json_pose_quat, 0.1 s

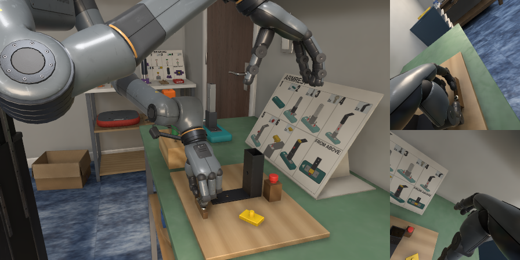R 588 -147 323, 0 0 -100, 100 0 0, 96, tips 17 -13 122, 29 106 124, 6 107 125, -18 107 121. L 440 -94 27, 1 -1 -100, -42 91 -1, 12, tips 17 -27 108, 26 -66 109, 6 -44 75, -13 -41 67. Camera 405 -678 400, 4 95 -32, 100 -4 -1
{"right": {"position": [0.588, -0.147, 0.323], "rotation": [0.000, -0.707, -0.707, 0.000], "gripper": 0.096, "thumb": [0.017, -0.013, 0.122], "index": [0.029, 0.106, 0.124], "middle": [0.006, 0.107, 0.125], "ring": [-0.018, 0.107, 0.121]}, "left": {"position": [0.440, -0.094, 0.027], "rotation": [0.004, -0.213, 0.977, -0.005], "gripper": 0.012, "thumb": [0.017, -0.027, 0.108], "index": [0.026, -0.066, 0.109], "middle": [0.006, -0.044, 0.075], "ring": [-0.013, -0.041, 0.067]}}

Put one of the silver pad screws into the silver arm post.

{"left": {"rotation": [0.004, -0.213, 0.977, -0.004], "gripper": 0.007, "thumb": [0.017, -0.032, 0.108], "index": [0.026, -0.062, 0.109]}}
